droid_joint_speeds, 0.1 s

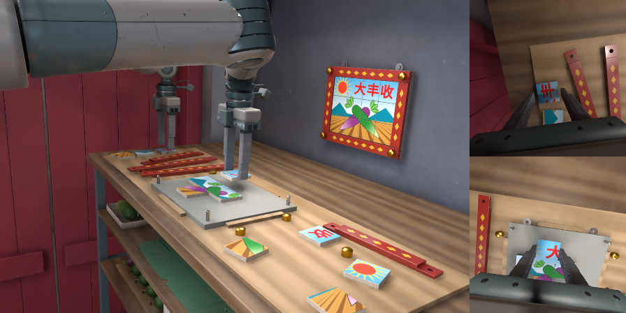R joints 96 -2 -106 67 -78 78 62, 662 100 63, 0 0 -100, 7 -100 0, 57. L joints 101 62 -115 78 98 -76 20, 627 558 40, 0 0 -100, 10 -100 0, 68. Torso joints 633. Base. Camera 190 -777 350, 46 86 -24, 89 -46 4

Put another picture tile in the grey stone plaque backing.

[-0.10, -0.01, -0.05, -0.01, -0.06, -0.08, 0.01, 0.63, -0.09, -0.02, 0.00, -0.02, -0.01, 0.07, 0.05, 0.47, 0.000, 0.000, 0.000, 0.00]
